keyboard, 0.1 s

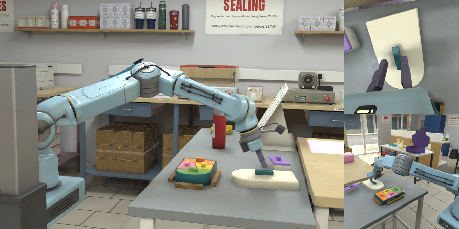R 297 345 1318, 44 90 -5, -11 0 -99, 31. Camera 410, 0 15 99, 100 -2 0

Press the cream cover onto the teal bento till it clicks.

> f6
